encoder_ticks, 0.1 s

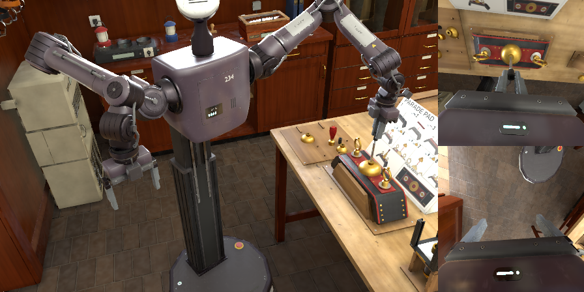R joints 28 136 -15 134 -73 41 122, 284 -394 408, 0 0 -100, 0 100 0, 110. L joints -20 125 -4 101 -56 31 1, 414 473 276, -3 -6 -100, 92 -39 0, 14. Torso joints 836. Base. Camera 1049 -622 1061, -69 45 -57, 59 81 -7
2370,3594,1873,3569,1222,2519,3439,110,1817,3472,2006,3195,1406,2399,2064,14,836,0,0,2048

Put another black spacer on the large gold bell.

2371,3594,1873,3569,1222,2519,3439,110,1812,3467,2006,3195,1410,2392,2065,0,836,0,0,2048
